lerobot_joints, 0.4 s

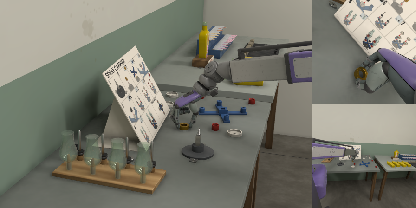R joints 49 75 211 34 -54 -65, 595 -491 17, 0 0 -100, 100 1 0, 32, tips 15 22 122, 23 69 123, 6 69 123, -8 30 73, -16 31 64. Torso joints 701. Base. Camera 802 1278 720, -5 -94 -33, -100 5 2
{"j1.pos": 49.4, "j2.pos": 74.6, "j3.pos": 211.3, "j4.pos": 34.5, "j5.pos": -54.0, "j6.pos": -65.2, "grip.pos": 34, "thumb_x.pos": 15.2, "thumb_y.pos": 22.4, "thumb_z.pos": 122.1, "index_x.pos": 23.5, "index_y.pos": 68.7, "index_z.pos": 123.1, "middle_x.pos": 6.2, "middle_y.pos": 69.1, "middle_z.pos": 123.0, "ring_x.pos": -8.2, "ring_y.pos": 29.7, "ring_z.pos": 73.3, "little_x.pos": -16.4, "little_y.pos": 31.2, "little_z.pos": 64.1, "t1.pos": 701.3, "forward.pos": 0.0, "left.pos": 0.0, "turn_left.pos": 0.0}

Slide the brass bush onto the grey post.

{"j1.pos": 48.8, "j2.pos": 76.4, "j3.pos": 196.4, "j4.pos": 33.6, "j5.pos": -55.2, "j6.pos": -63.5, "grip.pos": 18, "thumb_x.pos": 17.2, "thumb_y.pos": 40.4, "thumb_z.pos": 117.1, "index_x.pos": 22.5, "index_y.pos": 58.7, "index_z.pos": 121.1, "middle_x.pos": 6.1, "middle_y.pos": 60.5, "middle_z.pos": 120.6, "ring_x.pos": -8.1, "ring_y.pos": 28.1, "ring_z.pos": 67.3, "little_x.pos": -16.2, "little_y.pos": 30.0, "little_z.pos": 58.8, "t1.pos": 701.4, "forward.pos": 0.0, "left.pos": 0.0, "turn_left.pos": 0.0}
